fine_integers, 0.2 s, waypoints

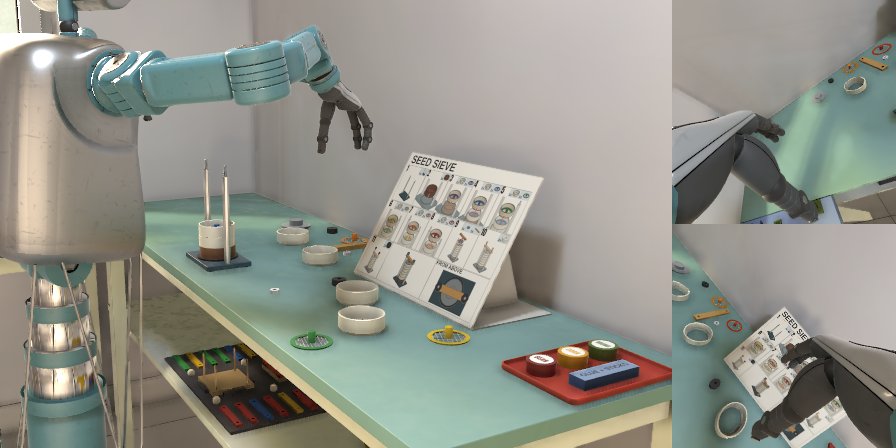R 455 -381 1087, 0 0 -100, 100 -5 0, 92, tips 15 -8 124, 24 98 126, 6 101 125. L 411 400 1099, 0 0 -100, -100 0 0, 96, tips 15 12 123, 24 -106 124, 7 -106 125. Base. Camera -676 -1533 1273, 68 70 -21, 72 -69 0
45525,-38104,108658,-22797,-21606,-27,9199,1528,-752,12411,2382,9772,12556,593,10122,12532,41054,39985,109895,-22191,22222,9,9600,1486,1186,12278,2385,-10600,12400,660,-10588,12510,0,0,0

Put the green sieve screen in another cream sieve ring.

42307,-40140,107458,-24249,-19963,-28,7197,1528,548,12411,2382,8672,12556,593,8922,12532,41041,39967,109913,-22188,22216,10,9600,1492,1188,12277,2379,-10605,12397,666,-10599,12510,-1,-3,1
